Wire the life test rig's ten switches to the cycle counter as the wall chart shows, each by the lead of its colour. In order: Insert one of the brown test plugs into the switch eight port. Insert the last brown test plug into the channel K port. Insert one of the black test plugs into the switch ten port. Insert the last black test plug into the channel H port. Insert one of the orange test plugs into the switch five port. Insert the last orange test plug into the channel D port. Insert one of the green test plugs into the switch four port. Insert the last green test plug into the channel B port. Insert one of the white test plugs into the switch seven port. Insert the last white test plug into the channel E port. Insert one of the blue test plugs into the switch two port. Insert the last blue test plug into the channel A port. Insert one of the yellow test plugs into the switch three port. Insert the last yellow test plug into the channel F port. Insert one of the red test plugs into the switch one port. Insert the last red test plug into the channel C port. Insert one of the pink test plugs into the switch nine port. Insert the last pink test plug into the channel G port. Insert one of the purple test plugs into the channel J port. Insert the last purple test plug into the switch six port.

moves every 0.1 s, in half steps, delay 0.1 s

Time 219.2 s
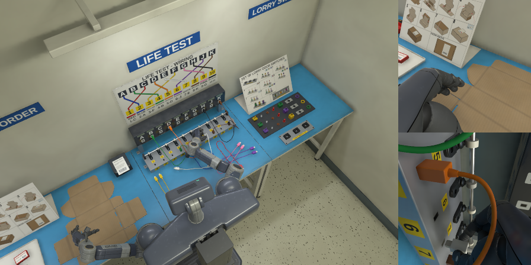C556 R490942536567561543446499584005t516533624i516561625m507545563r490543556l478542551e535907447 L327915371510577563599500485096t515512623i521394624m504394625r487393622l472396602e406926345

hold
hold
R501502499
R501506499
R503510497
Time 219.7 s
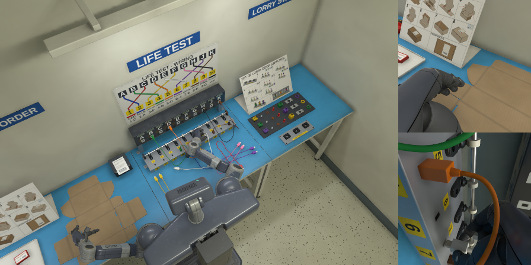C556 R491942536567561543447499585005t516533624i516561625m507545563r490543556l478542551e535908447 L327915371510577563599500485096t515512623i521394624m504394625r487393622l472396602e406926345

R503510497501500501500
R503506497
Rt501507499i501493498m500500501
R501504499t501509498i501491497
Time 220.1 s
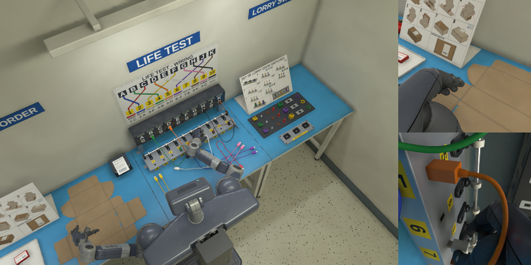C556 R491944535566561544447498584005t515533623i515561625m507545563r490543556l478542551e535908446 L327915371510577563599500485096t515512623i521394624m504394625r487393622l472396602e406926345

Rt501510498i502489497m500499500
Rt502512497i502487496m500500499
Rt502513496i502486495
R504504499501500501500t503521492i504478491m500500501
